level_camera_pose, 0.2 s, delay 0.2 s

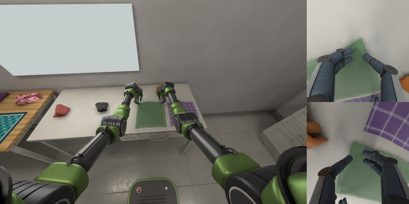R 74 755 676, 0 100 -1, 51 -1 -86, 24, tips 0 -21 146, 12 20 146, -12 20 146. L -132 754 664, 0 100 0, 44 0 90, 24, tips 0 21 145, 12 -20 146, -12 -20 147. Base. Head -3 49. Camera 1600, 0 75 66, 100 0 0
R519689419500600499551499414024t500500500i500500500m500500500 L467689416500600500544500590024t500500500i500500500m500500500 B500500500 E500500

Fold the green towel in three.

R518690420500600500551500414024t500500499 L467690417500600500544500590024i500499500 E499501
